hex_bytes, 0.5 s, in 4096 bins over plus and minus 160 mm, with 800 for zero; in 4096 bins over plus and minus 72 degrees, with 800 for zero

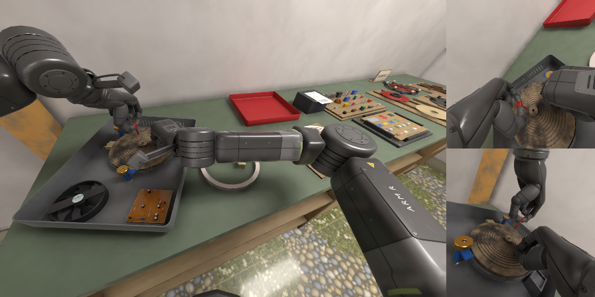R -175 329 327, -38 89 26, -50 -43 75, 0, tips 15 46 123, 24 51 125, 5 50 124, -10 43 56, -22 42 51. L -237 277 346, 0 100 0, -2 0 -100, 0, tips 18 -36 105, 19 -57 107, 7 -45 63, -10 -42 57, -22 -41 51. Base. Head -12 28. Camera 386, 4 70 71, 100 -6 0

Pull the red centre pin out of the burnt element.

8248697218077FD80DFD97EA6B685282A90382E80C8FF8348097E98507FB7F781E6A582C77B7FE8038A8FFF7F384E8377EE7C282E8008008008067EF7F27F77EA7EC800800800800800
